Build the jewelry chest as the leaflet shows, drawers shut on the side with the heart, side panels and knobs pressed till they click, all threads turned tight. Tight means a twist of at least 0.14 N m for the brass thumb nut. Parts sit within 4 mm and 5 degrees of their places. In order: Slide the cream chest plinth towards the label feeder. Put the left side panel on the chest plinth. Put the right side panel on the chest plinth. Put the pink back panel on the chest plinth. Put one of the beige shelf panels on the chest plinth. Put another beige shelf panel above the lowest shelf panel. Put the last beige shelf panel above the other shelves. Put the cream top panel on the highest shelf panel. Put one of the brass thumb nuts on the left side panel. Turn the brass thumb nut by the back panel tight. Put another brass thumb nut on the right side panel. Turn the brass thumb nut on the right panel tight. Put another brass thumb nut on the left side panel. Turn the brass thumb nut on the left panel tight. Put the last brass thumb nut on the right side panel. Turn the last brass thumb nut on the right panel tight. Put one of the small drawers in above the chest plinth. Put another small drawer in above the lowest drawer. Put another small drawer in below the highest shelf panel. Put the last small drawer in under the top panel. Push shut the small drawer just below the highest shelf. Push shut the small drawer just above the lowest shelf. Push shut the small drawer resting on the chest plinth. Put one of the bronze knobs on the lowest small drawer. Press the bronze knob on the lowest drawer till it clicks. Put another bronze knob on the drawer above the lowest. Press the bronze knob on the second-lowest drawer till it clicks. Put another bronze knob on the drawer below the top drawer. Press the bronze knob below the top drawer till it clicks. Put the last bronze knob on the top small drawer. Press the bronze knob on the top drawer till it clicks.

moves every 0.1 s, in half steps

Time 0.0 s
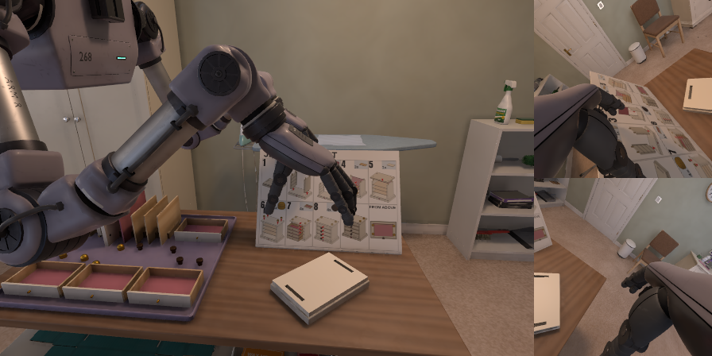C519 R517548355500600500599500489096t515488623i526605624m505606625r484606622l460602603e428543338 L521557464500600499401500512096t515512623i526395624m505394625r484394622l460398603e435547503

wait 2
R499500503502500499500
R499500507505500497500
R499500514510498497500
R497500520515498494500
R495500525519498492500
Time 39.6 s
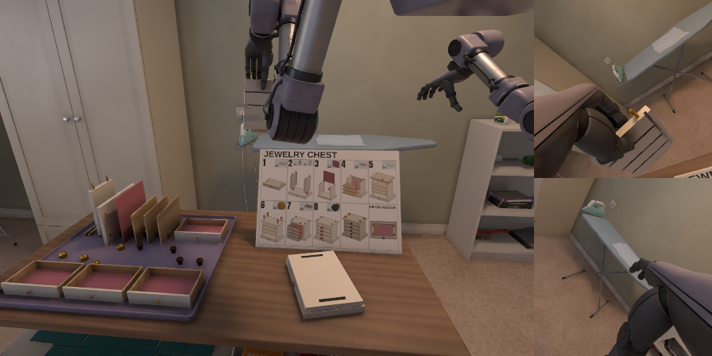C519 R650531510505599511477491597096t515463607i529632604m505633605r481633602l455625581e656525411 L502509487492599509508509401006t515466624i521444625m505445625r489448622l471449610e515522407

B495462519
B496471515
B497482509
hold
hold
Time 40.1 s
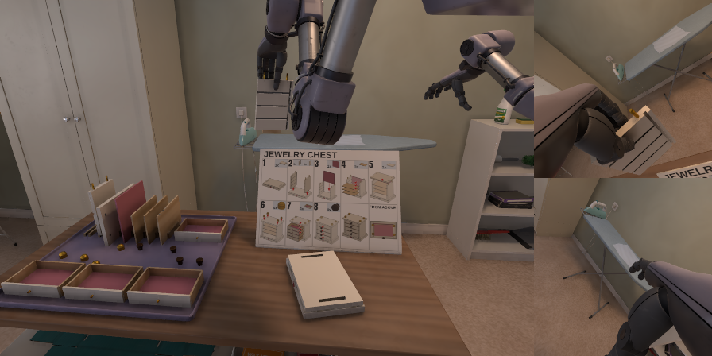C519 R656531512504599511473490596096t515463607i529632604m505633605r481633602l455625581e668525415 L509509483492599508512509401006t515466624i521444625m505445625r489448622l471449610e528522403

hold
hold
hold
hold
L479502520492496498500t502470487i498520491m500506497r501508496
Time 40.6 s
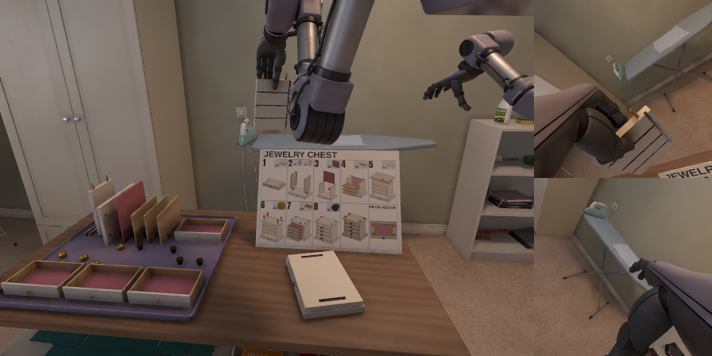C519 R656531512504599511474490596096t515463607i529632604m505633605r481633602l455625581e668525414 L508509484492599508512509401006t515466624i521444625m505445625r489448622l471449610e528522404

L460510531483490493500
L470528500479488491500
L499552451476488490500
L518566424475490488500
L524562426479492491500
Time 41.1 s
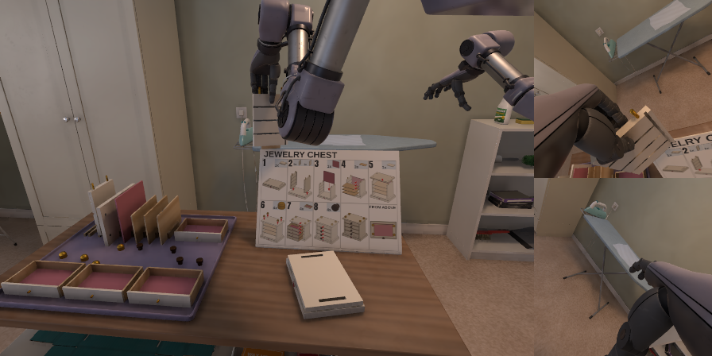C519 R656531512504599511474490596096t515463607i529632604m505633605r481633602l455625581e668525414 L506520476501599487521487403006t515466624i521444625m505445625r489449622l471449610e521521400

L527562429484496491500
L534566427486498491500
L532564428489500492500
L535566429494502492500
L533568430497504495500
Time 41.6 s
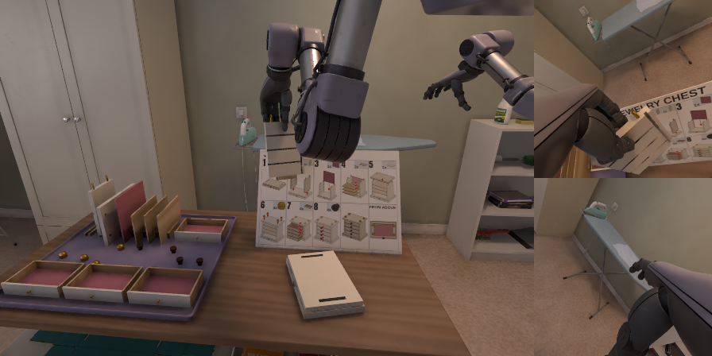C519 R656531512504599511474490596096t515463607i529632604m505633605r481633602l455625581e668525414 L515537456507597478521477405006t515466624i521444625m505445625r489449622l471449610e528523377

L535568429502506495500
L536566431505508497500
L536566428508510498500
L535564426512510501500
L534560423514512501500
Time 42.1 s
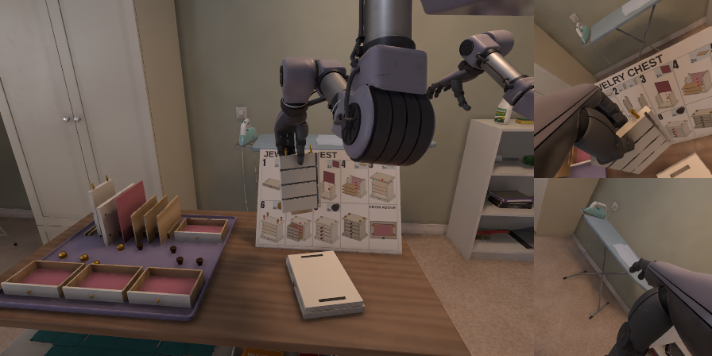C519 R656531512504599511474490596096t515463607i529632604m505633605r481633602l455625581e668525414 L524555437507598484512483402006t515466624i521444625m505445625r489449622l471449610e541515347

L534558420515512503500
L534558420518512504500
L530560434517512507500
L524562451518512508500
L514560475513508507500
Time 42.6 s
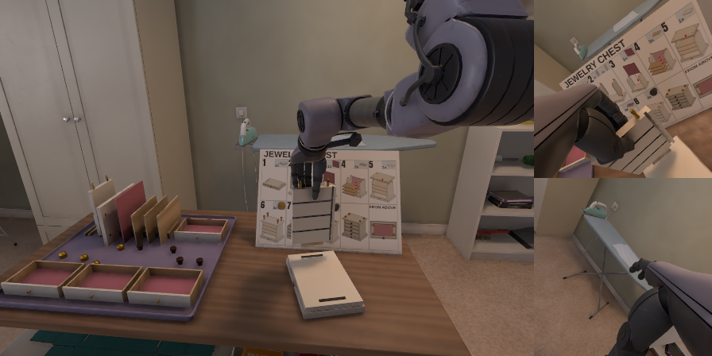C519 R656531512504599511474490596096t515463607i529632604m505633605r481633602l455625581e668525414 L531571421501600498502498400006t515466624i521444625m505445625r489449622l471449610e554499325

L504548491
L500528500503500501500
hold
L500500500
hold
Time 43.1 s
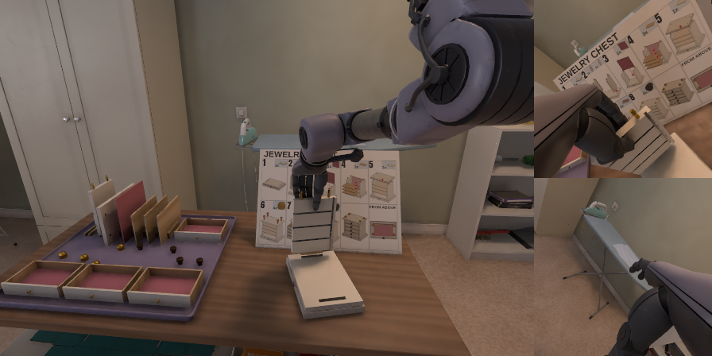C519 R656531512504599511474490596096t515463607i529632604m505633605r481633602l455625581e668525414 L531576420500600500501500400006t515466624i521444625m505445625r489449622l471449610e556499325

hold
hold
L500506504501506497500
L499510507500510496500
L497512506500508496500
L499510503
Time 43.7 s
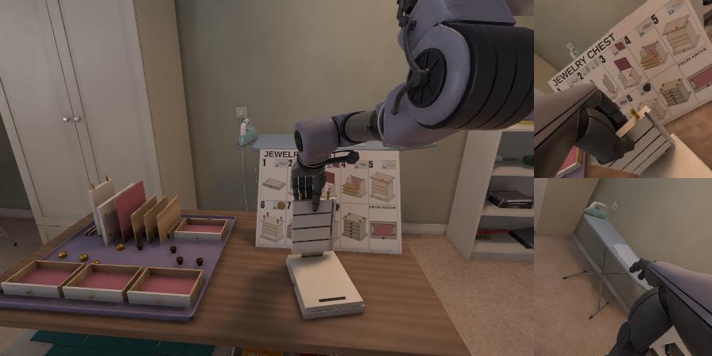C519 R656531512504599511474490596096t515463607i529632604m505633605r481633602l455625581e668525414 L531578422502600500497500400006t515466624i521444625m505445625r489449622l471449610e551500326

L502512499
L502512499
L500508500
hold
hold
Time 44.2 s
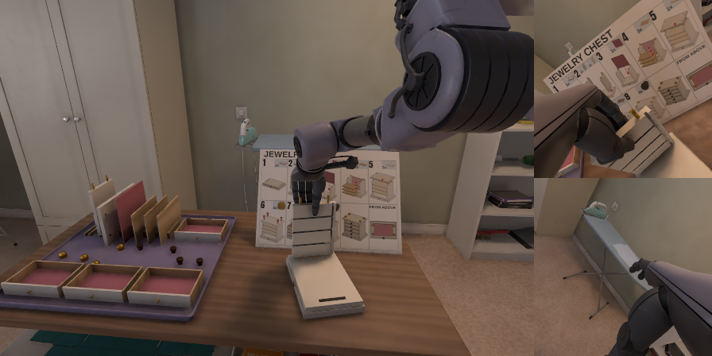C519 R656531512504599511474490596096t515463607i529632604m505633605r481633602l455625581e668525414 L531580422503600500496500400006t515466624i521444625m505446625r489449622l471449610e551501327

L500506500
L500512500
L500514500
L502516499
L504520498
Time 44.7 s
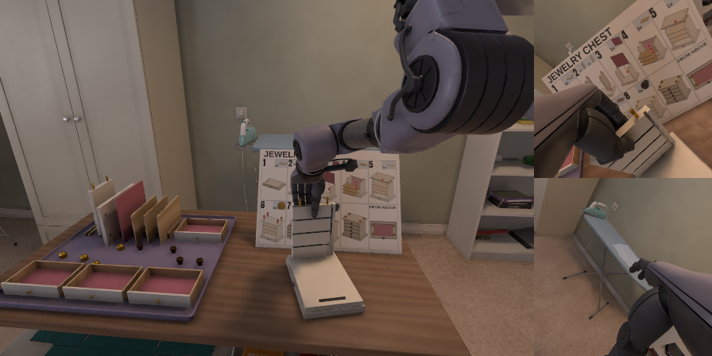C519 R655531512504599511474490596096t515463607i529632604m505633605r481633602l455625581e668525414 L531582422502600501496501400006t515466624i521444625m505446625r489449622l471449610e552502328

L503522496
Lt504467485i499518492m500507496r500504498
L503520496
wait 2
L503512496
L501504497
L501498497
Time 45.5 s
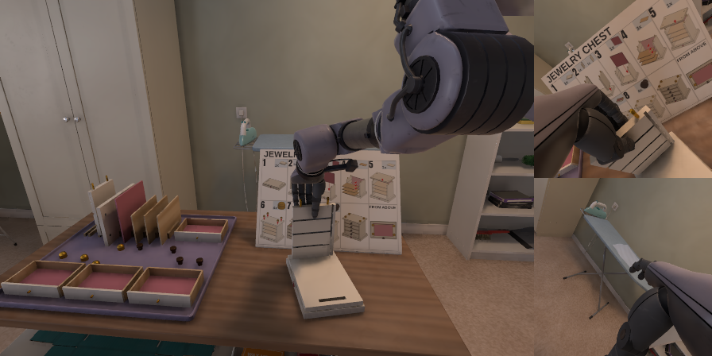C519 R656531512504599511474490596096t515463607i529632604m505633605r481633602l455625581e668525414 L531582422502600500496500400006t515466624i521444625m505446624r489449621l471449610e551502328

L500494500
L500494500
L500494500
hold
hold
L498500501t502476491i499514494m500506497r500503499
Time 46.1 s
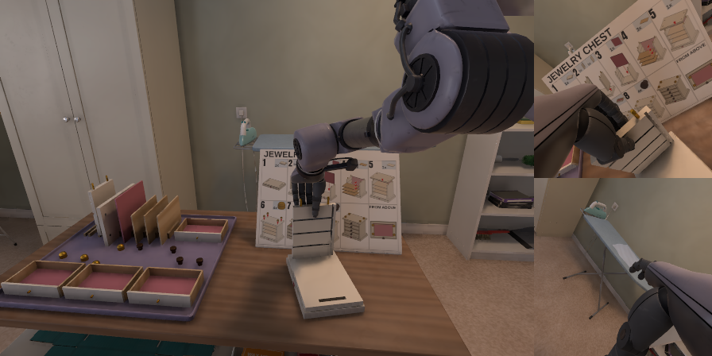C519 R656531512504599511474490596096t515463607i529632604m505633605r481633602l455625581e668525414 L531581421503600500496500400006t515466624i521444625m505446625r489449622l471449610e551501327

L498502501t501491497i500505498m500502499r500501500
Lt500501500i500499500m500499500r500499500
L500496500l500499500
L500480500t500501500m500499500l500498500
L500460500i500499500r500499500
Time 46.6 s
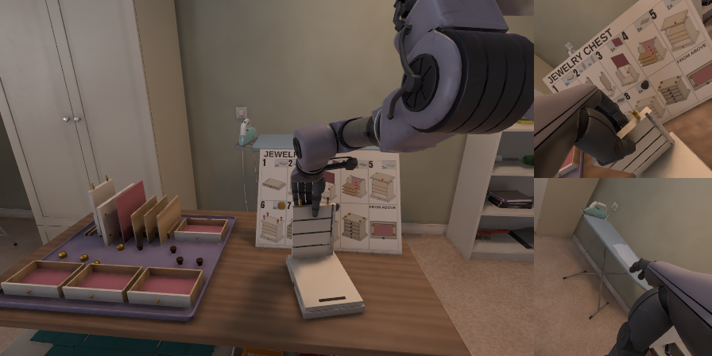C519 R656531512504599511474490596096t515463607i529632604m505633605r481633602l455625581e668525414 L531581422503600500496500400010t516468625i521442626m505444625r489447622l471449610e551501327

L500438500499498498500t500502500i500497500m500497500r500497500l499496500
L495428507497496499500t500505500i501493500m500492500r499493500l499497499
L477450537496488500500t500507500i501491500m500489500r499490500l497488500
L459482567493480499500m500491500r499487500
L448506585494476501500t499502500r499491500
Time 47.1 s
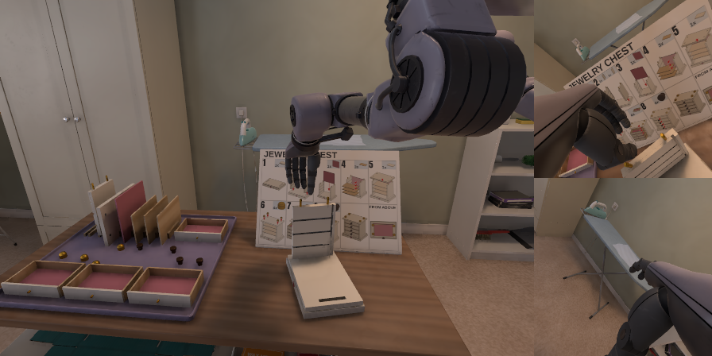C519 R656531512504599511474490596096t515463607i529632604m505633605r481633602l455625581e668525414 L528567427503600498503498400025t516474625i522434626m505435625r488439622l469439609e547504330

L444516589494476501500l499494500
L443520588495476503500
L442518586497474504500
L442514586497472504500
L447510579497472504500
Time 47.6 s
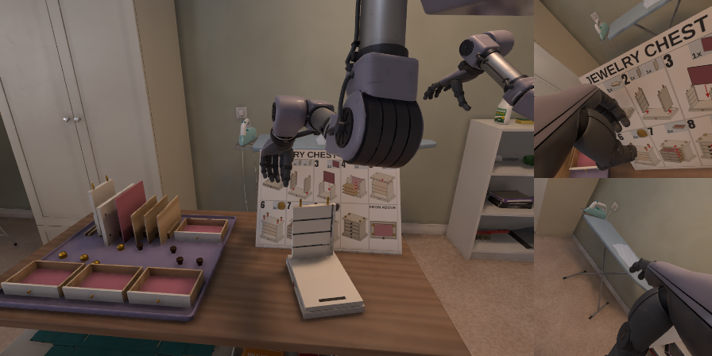C519 R656531512504599511474490596096t515463607i529632604m505633605r481633602l455625581e668525414 L512572452503600494528493404028t515475625i522432626m505432625r487432622l467431610e539518353

L466504548499482503500
L490502515
L499502498
hold
B501501500
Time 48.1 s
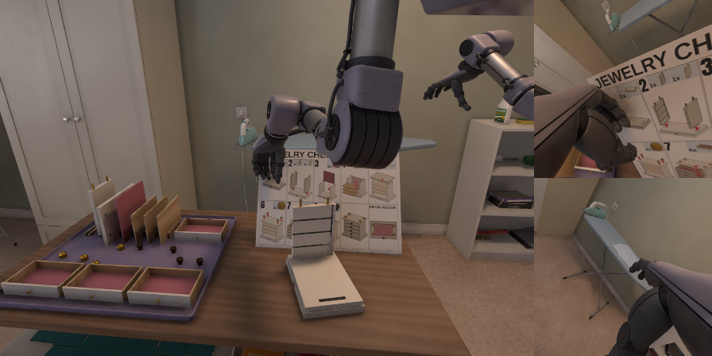C519 R656531512504599511474490596096t515463607i529632604m505633605r481633602l455625581e668525414 L507572458503600494536493407028t515475625i522432626m505432625r487432622l467431610e538521360

B505504504
B512510512
B521517522
B529523530
B537530538
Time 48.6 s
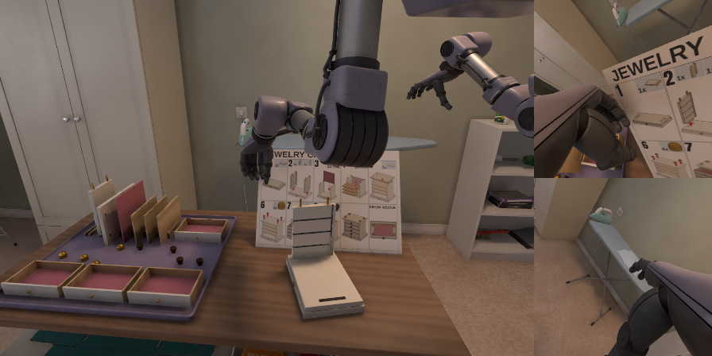C519 R641531522504599511468490594096t515463607i529632604m505633605r481633602l455625581e658525425 L496572458503600494541493409028t515475625i522432626m505432625r487432622l467431610e532521363

B543535544
B548539549
B550542552
B552544554
B552544554
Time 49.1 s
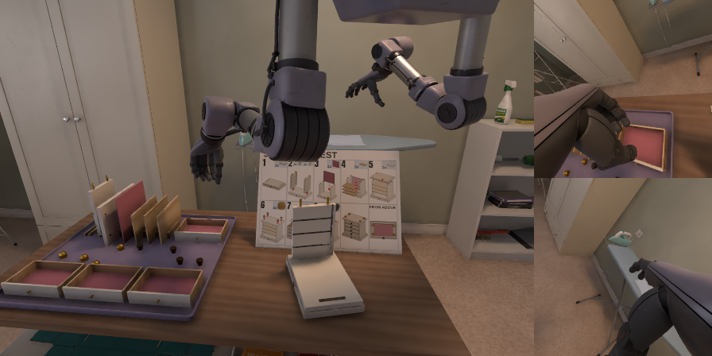C519 R590531546501599512452490587096t515463607i529632604m505633605r481633602l455625581e625525453 L459572458504600495557494418028t515475625i522432626m505432625r487432622l467431610e511521370

B552543554
B549540551
B545537547
B539533541
B533527534
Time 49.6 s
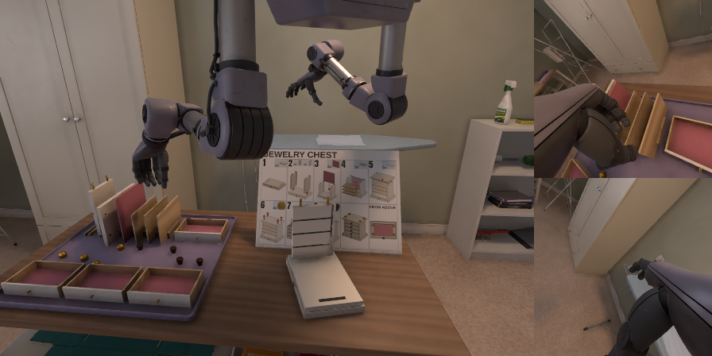C519 R536531560499599512437490577096t515463607i529632604m505633605r481633602l455625581e587525475 L422572450505600496570494429028t515475625i522432626m505432625r487432622l467431610e490521373

B526521527
B517513518
B509507509
hold
hold
